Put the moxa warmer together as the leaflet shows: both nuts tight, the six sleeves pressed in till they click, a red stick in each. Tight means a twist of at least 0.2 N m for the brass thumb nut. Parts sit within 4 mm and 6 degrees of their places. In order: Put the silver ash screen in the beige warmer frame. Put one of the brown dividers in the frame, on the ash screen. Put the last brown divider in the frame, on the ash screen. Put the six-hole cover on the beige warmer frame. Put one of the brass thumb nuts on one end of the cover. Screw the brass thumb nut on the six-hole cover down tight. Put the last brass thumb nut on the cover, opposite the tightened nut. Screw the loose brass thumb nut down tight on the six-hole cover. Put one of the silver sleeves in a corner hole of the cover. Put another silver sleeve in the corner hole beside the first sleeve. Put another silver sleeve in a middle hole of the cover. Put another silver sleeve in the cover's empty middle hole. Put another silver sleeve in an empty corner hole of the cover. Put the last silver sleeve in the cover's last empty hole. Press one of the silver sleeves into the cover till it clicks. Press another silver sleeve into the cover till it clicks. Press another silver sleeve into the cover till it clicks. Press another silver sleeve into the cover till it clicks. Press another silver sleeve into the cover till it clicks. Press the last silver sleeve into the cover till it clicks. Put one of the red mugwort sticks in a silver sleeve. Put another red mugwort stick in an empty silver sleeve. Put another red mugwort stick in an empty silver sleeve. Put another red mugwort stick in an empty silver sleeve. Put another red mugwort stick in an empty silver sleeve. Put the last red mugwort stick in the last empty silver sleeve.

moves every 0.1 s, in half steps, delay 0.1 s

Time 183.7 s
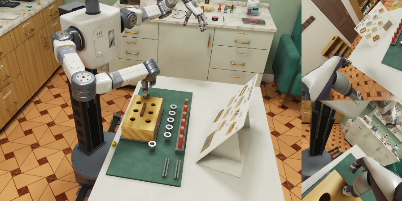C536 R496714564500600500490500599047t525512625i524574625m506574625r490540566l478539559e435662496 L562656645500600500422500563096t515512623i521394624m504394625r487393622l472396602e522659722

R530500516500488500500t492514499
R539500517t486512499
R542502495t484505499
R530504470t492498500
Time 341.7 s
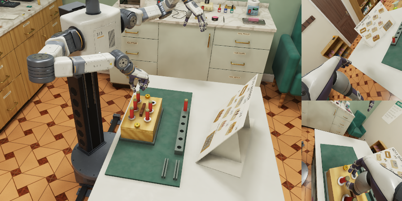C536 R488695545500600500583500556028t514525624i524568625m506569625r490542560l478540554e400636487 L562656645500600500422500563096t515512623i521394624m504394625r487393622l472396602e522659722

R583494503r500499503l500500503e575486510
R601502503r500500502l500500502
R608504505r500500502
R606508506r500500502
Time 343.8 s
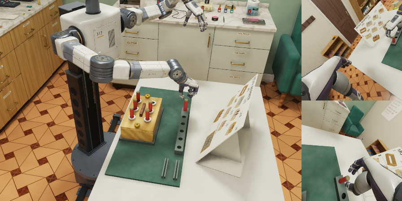C536 R547709547500600500583499555029t515525624i524569625m507569625r490540566l479539560e451648506 L563657645500600500422500562096t515512623i521394624m504394625r487393622l472396602e522659722

R500530500499498502500
R500532500
R500524500
R498514499
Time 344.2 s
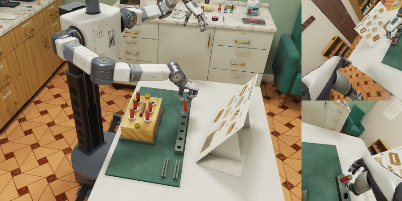C536 R547714547500600500583500556029t515525624i524569625m507569625r490540566l479539560e452651506 L563657645500600500422500562096t515512623i521394624m504394625r487393622l472396602e522659722

hold
hold
hold
Rt500510500i500489500m500490500
Rt500503500i500499500m500498499
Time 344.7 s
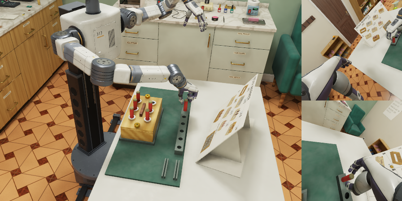C536 R546716547500600500583500556029t515525624i524569625m507569625r490540566l479539560e452652506 L563657645500600500422500562096t515512623i521394624m504394625r487393622l472396602e522659722

Rt500503500i500497500m500496500
Rt500503500i500495500m500495500
Rt500503500i500495500m500496500
Rt500504500i500494500m500495500
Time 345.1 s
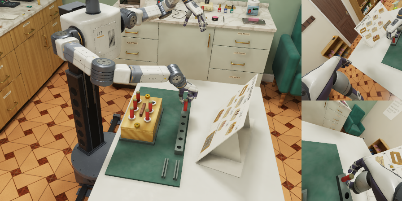C536 R546716547500600500583500556016t515531624i524562626m507561626r490540566l479539560e452652506 L563657645500600500422500562096t515512623i521394624m504394625r487393622l472396602e522659722

Rt499500500i500499500m500499500
Rt500504499i499497499m500497499l500500499
Rt501509497i499496498m499495497r500500497l500500498
Rt501511496i499495498l501500497
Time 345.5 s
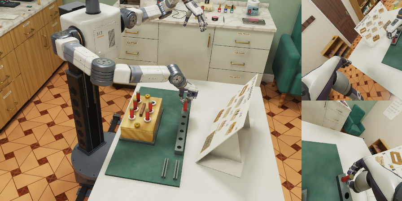C536 R546716547500600500583500556012t515532624i524559625m507560625r490540566l479539559e452652506 L563657645500600500422500562096t515512623i521394624m504394625r487393622l472396602e522659722

R500486500t501510497r500500497
R500462500m500495498r500500497l501501497
R493436500i499495499r500500497
R479418498l500500498e480448487
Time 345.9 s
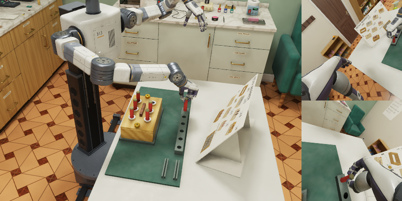C536 R546710547500600500583500556010t515533624i524558625m506559625r490540562l479539556e451648505 L563657645500600500422500562096t515512623i521394624m504394625r487393622l472396602e522659722

R463416494r500500497l500500498
R439428490
R421446488r500501497l500501498
R411464486
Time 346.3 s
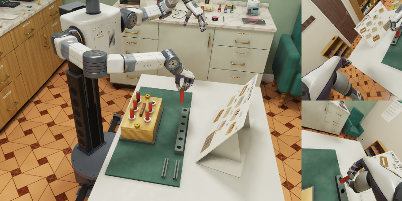C536 R536694546500600499583500556010t515533624i524558625m506559625r490540559l479540553e440638499 L563657646500600500422500562096t515512623i521394624m504394625r487393622l472396602e522659722

R406476485502502501500e417478461
R405484484i499495498r500501499l500501499e412480465
R408492486e418490471
R418498489e426498477
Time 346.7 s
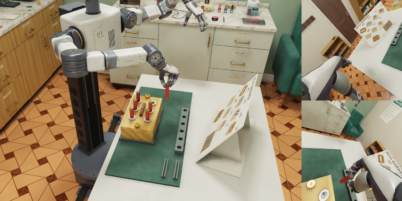C536 R516689543501600500584500555010t515533624i524558625m506559625r490541557l478541552e421634491 L563657645500600500422500563096t515512623i521394624m504394625r487393622l472396602e522659722

R441506491r499501499l500501499e445502485
R466514494e468506490
R485516497e486506496
R494512498
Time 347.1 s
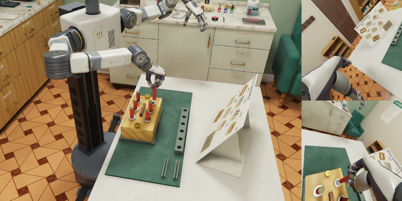C536 R505690541500600500584500555010t515533624i524558625m506559625r490542556l478542551e413635489 L563656645500600500422500562096t515512623i521394624m504394625r487393622l472396602e522659722

R496508499
hold
hold
hold
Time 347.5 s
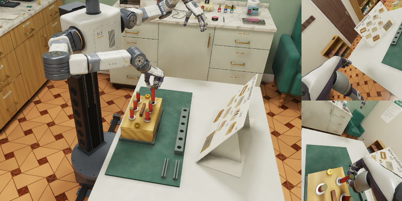C536 R504691541500600500583500555010t515533624i524558625m506559625r490542556l478542551e413635489 L563657645500600500422500562096t515512623i521394624m504394625r487393622l472396602e522659722

hold
R501504503
R499508504500498500500
R499514504
R499518502
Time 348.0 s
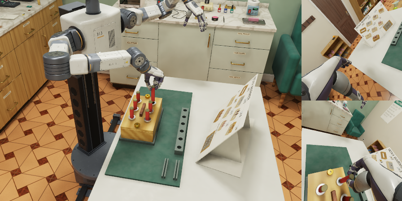C536 R504693541500600500583500556010t515533624i524558625m506559625r490542556l478542551e413636489 L563657645500600500422500562096t515512623i521394624m504394625r487393622l472396602e522659722

R500516500
R500514500
R500508500
hold
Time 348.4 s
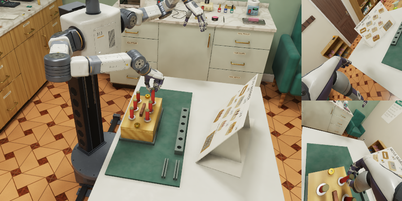C536 R504696542500600500583500556010t515533624i524558625m506559625r490542556l478542551e414637488 L563657645500600500422500562096t515512623i521394624m504394625r487393622l472396602e522659722

hold
R500516500
R500532500
R500534500
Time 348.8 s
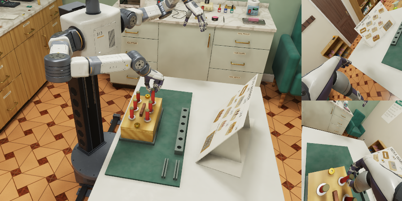C536 R504697542500600500583500556010t515533624i524558625m506559625r490542556l478542551e414638488 L563657645500600500422500562096t515512623i521394624m504394625r487393622l472396602e522659722

R500524500
R500512500
hold
R500500500
